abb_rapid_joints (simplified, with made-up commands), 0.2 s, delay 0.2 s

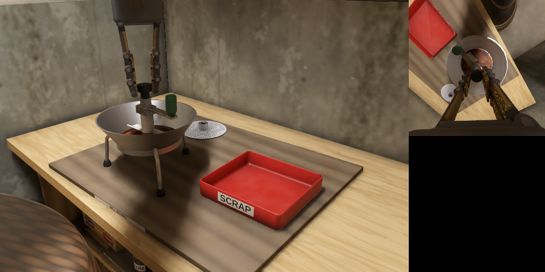R joints -9 -14 78 57 0 59 -26, 567 84 210, 0 0 -100, -57 82 0, 29. Torso joints 262. Camera -39 -300 405, 84 35 -40, 38 -93 -2
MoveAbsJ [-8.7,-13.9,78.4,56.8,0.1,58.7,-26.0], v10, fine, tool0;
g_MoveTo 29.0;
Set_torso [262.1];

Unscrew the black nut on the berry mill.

MoveAbsJ [-8.8,-13.3,76.8,58.4,-0.1,57.9,-79.1], v40, fine, tool0;
g_MoveTo 18.4;
